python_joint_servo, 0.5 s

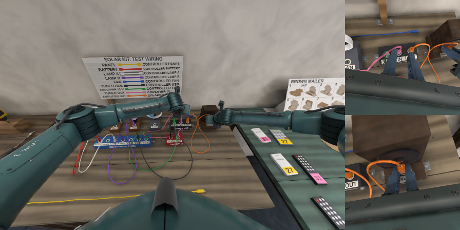R joints 81 45 -112 87 39 -39 75, 614 -262 61, 65 1 -76, 1 -100 0, 13. L joints 76 7 -89 75 43 -62 59, 602 -73 151, 61 -22 -76, -34 -94 0, 22. Torso joints 433. Base. Camera 111 -3 568, 75 -3 -66, -5 -100 0
right.servo_j([1.415, 0.781, -1.962, 1.511, 0.679, -0.677, 1.305])
right.gripper.move(0.013)
left.servo_j([1.328, 0.115, -1.552, 1.313, 0.749, -1.074, 1.028])
left.gripper.move(0.022)
torso.move(0.433)
base.move(0.000, 0.000, 0.000)

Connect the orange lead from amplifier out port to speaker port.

right.servo_j([1.424, 0.768, -1.991, 1.497, 0.695, -0.662, 1.311])
right.gripper.move(0.000)
left.servo_j([1.331, 0.114, -1.550, 1.312, 0.754, -1.076, 1.025])
torso.move(0.431)
